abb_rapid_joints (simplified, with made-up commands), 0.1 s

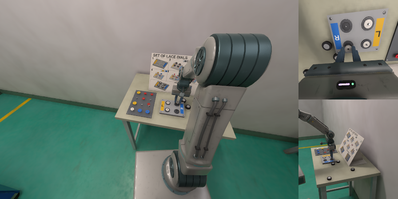R joints 3 13 -9 119 3 47 1, 461 -75 50, 0 0 -100, 24 97 0, 22. Torso joints 422. Base. Camera 3 147 582, 67 -3 -74, -4 -100 0
MoveAbsJ [2.7,13.4,-8.8,119.4,2.5,47.2,0.7], v10, fine, tool0;
g_MoveTo 22.0;
Set_torso [421.9];
Set_base [0.0,0.0,0.0];

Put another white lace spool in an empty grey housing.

MoveAbsJ [2.8,13.8,-8.8,119.5,2.6,46.8,0.6], v30, fine, tool0;
g_MoveTo 18.2;
